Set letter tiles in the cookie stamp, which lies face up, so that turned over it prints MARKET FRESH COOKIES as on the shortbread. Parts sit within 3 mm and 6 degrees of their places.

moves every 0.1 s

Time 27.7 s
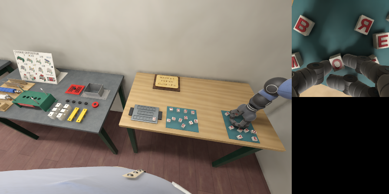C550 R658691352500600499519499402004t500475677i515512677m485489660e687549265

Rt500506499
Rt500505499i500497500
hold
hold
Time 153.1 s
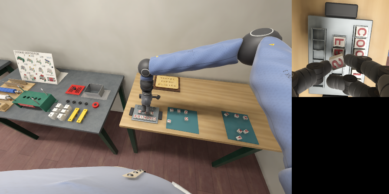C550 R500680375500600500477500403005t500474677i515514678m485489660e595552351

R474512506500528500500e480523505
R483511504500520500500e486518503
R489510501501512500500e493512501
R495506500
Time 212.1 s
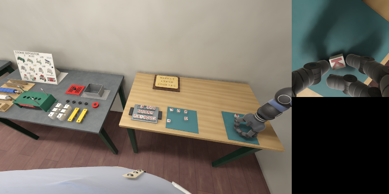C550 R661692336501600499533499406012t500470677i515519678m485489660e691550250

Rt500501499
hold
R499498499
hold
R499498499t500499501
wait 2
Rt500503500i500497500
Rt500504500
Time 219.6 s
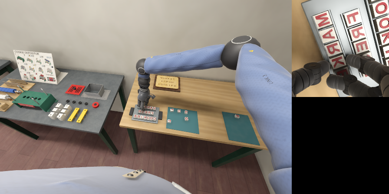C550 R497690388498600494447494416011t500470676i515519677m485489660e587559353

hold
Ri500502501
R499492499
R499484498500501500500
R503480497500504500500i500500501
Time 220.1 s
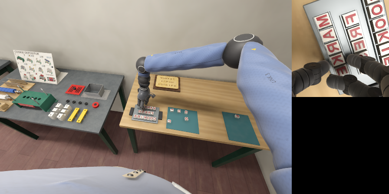C550 R497686388498600494446494416012t500470676i515520678m485489660e588557353

R508481494500508499500i500499500
R516484490501515499500
R523487486501522500500
R531492481501529500500i500499500
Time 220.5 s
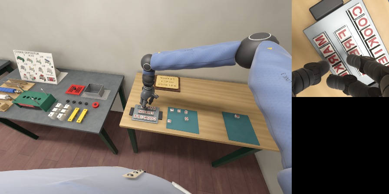C550 R505680384497600496427495432012t500470676i515520678m485489660e598555351

R536495478501534499500e544507484
R538498476501536499500e543504483
R538499476500536499500e538491484
R538500476500537499500e537492483
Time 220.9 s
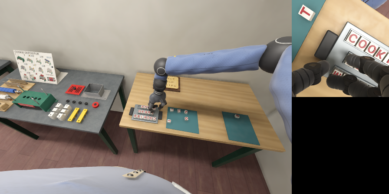C550 R520680374497600499403496478011t500470676i515519678m485489660e615556344

R537498477500537498500e537499481
R538503475500537498500e539511478
R537503477500536499500e537511477
R532507480500531499500
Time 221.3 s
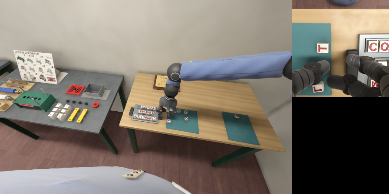C550 R536681365498600501405498530011t500470676i515519678m485489660e631556335

R525509484499525499500
R516509489499517499500
R509509493499510499500
R503505497500505499500
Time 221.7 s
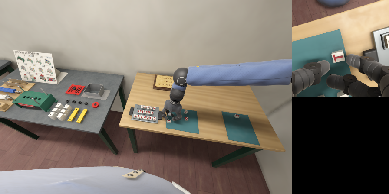C550 R543685361499600500413499550011t500470676i515519678m485489660e638561330

hold
R499499499
hold
R499500499
R497505499500502500500
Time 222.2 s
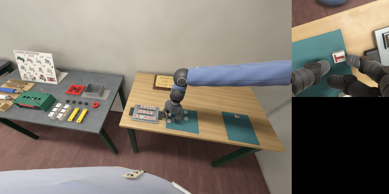C550 R543685361499600500414499551011t500470676i515519678m485489660e639561330

R496511500500504500500
R497513499
R498512499
R499509500
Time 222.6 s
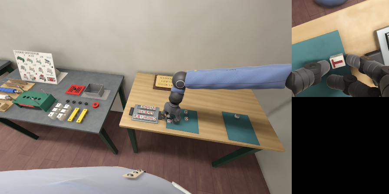C550 R542691360499600500416499554011t500470676i515519678m485489660e638565330

R499506500e499503500
hold
R498500499
hold
R499499499
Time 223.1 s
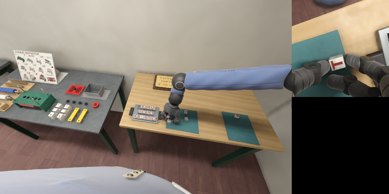C550 R542693361499600500416499554011t500470676i515519678m485489660e637566330

Rt500503500i500498500
Ri500496499
hold
Rt500502500i500496499
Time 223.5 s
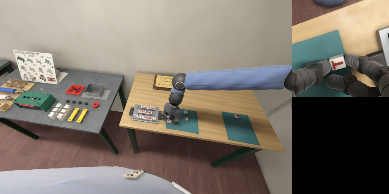C550 R543693361499600500416499554007t500473676i515516678m485489660e637566330

Ri500496499
hold
Rt500503500i500496499
hold
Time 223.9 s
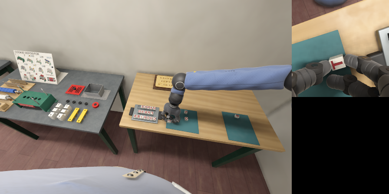C550 R543693361499600500416499554006t500473677i515514677m485489660e637566330

hold
hold
R499492500
R498484500
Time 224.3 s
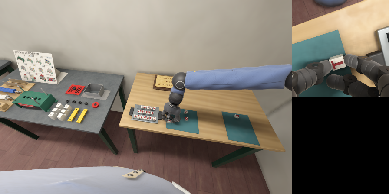C550 R543691361499600500416499554006t500474677i515515678m485489660e638566330

R494477502500496500500
R488475505500492500500
R479477510500484500500
R470482514500477501500e476484517
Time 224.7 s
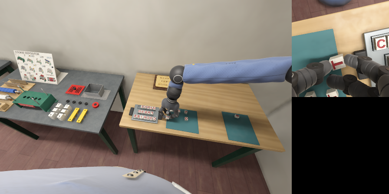C550 R536682364498600500408498539006t500474677i515515678m485489660e634560333

R460488520499470501500
R454493523499466501500
R451497524499463502500
R451498524500462502500e454493524
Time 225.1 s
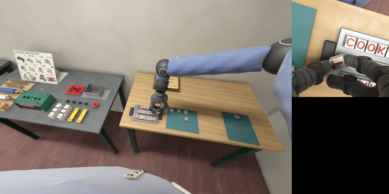C550 R518680373497600497401496490006t500474677i515515678m485489660e618555342

R451499524500462502500e449490523
R451499524499462502500
R451502524499462501500
R452504524499463501500
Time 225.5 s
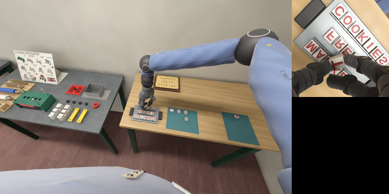C550 R498681383497600494421494440006t500474677i515515678m485489660e595552351

R457506521499468501500
R466509516500474501500e455498509
R477510510500482501500
R487508506500489500500
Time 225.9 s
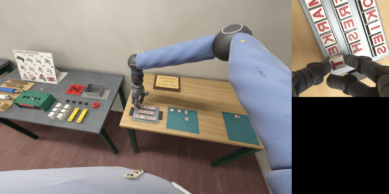C550 R486684390499600491445492417006t500474677i515515678m485489660e576550356

R494505502501495500500
hold
hold
hold
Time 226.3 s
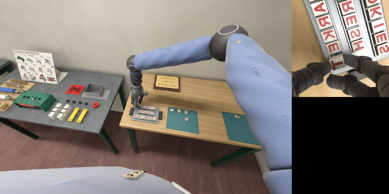C550 R485685390499600492448493415006t500474677i515515678m485489660e573551356

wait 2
R500499500
hold
R500499499
hold
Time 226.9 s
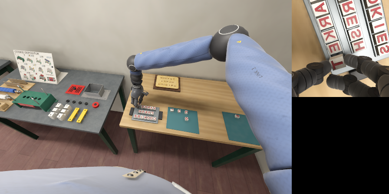C550 R485685390499600492447493415006t500474677i515515678m485489660e574551356

hold
hold
R499503499
R499507499500500501500
R499508499
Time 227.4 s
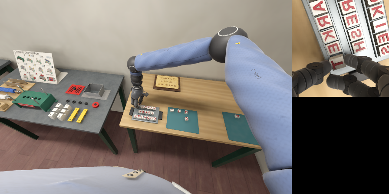C550 R485687390498600492447492415006t500474677i515515678m485489660e574552356

R500505500
R499503499
R499502499
R499502499
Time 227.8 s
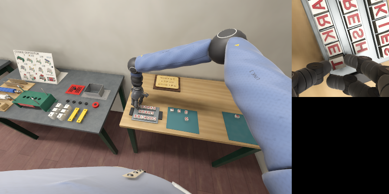C550 R485689390498600492447492415006t500474677i515515678m485489660e574554356

R499502499
hold
hold
hold
Rt500497500i500502500
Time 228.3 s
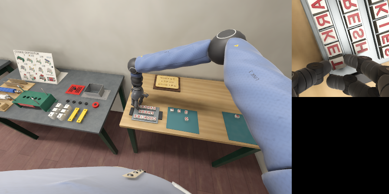C550 R485690390498600492447492415006t500474677i515515678m485489660e574554356

hold
Rt500498499
Rt500497500i500502500
Rt500498500i500503500
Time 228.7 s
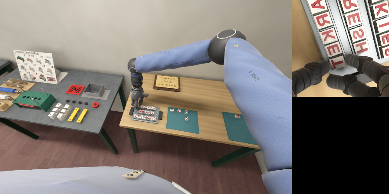C550 R485690390498600492447492415010t500471676i515517678m485489660e574554356

Rt500499500i500502500
hold
hold
hold
R499491499
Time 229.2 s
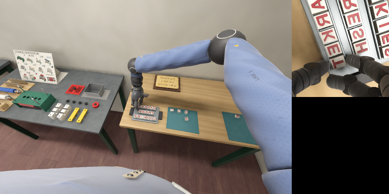C550 R485690390498600492447492415012t500470677i515519678m485489660e574554356

R500483499
R503478496501500499500
R507479492502500499500
R513481486503500499500
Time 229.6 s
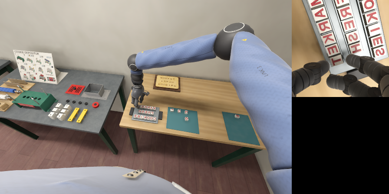C550 R487681388499600494447495415012t500470677i515519678m485489660e577549356

R517484482504501499500e524484496
R515489485504500499500
R509495490503500499500
R503499495
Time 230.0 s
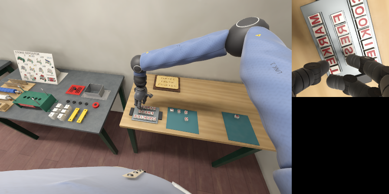C550 R492679383500600500447500415012t500470677i515519678m485489660e584545354

hold
hold
R499499499
Rt500501500i500509500m500530516
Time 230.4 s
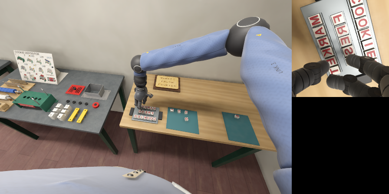C550 R493679383500600499447499415012t500470677i515519678m485490661e584545354

R501496498t500493500i500517500m500539517
R502493497t500484500i500524500m500542513
R505488495t500477500i500526500m500537505
R508484493t500477500i500525500m500534502
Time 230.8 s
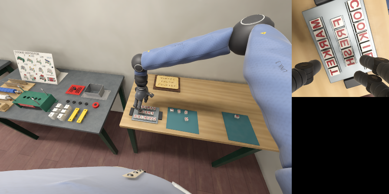C550 R495675382500600499447500415070t500451677i515546678m485541678e586543354

R511478490i500516500
R512475489
R513473488i500503500
R513473488
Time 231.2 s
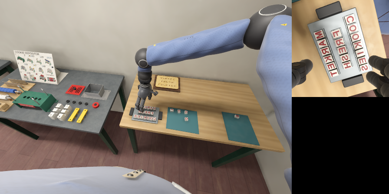C550 R500665377500600500447500415095t500440677i515558678m485558678e593536351

R513474488e518481492
R513474489e515481492
R513473489e518482491
R512473489e517483491
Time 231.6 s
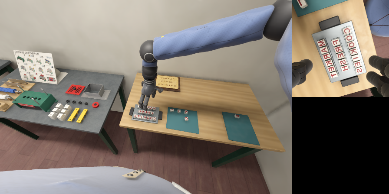C550 R506654373500600500447500415095t500440677i515558678m485558678e601527348

R510478490e515486492
R508482492e512487493
R505487494e507494496
R503492497e506496497
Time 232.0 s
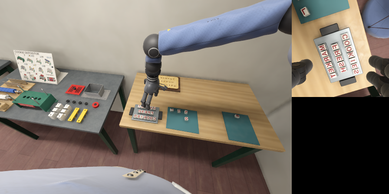C550 R509647370500600500447500415095t500440677i515558678m485558678e605522345

hold
R499498499
hold
hold
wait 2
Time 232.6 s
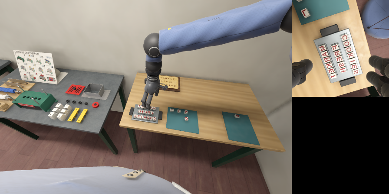C550 R510646370500600499447499415095t500440677i515558678m485558678e606521344

R498500499
hold
hold
hold
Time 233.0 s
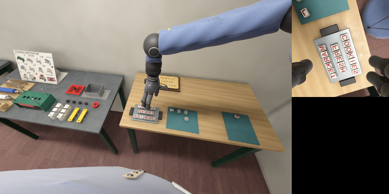C550 R509647370500600499447499415095t500440677i515558678m485558678e605521345

hold
hold
hold
hold
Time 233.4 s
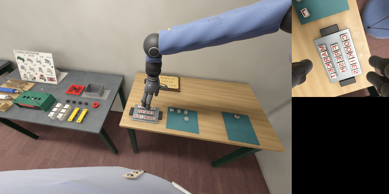C550 R509647370500600499447499415095t500440677i515558678m485558678e605521345

hold
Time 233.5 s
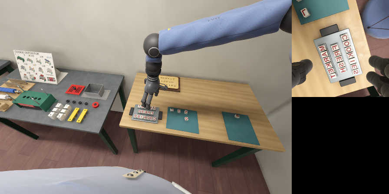C550 R509647370500600499447499415095t500440677i515558678m485558678e605521345

hold
hold
hold
hold
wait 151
done
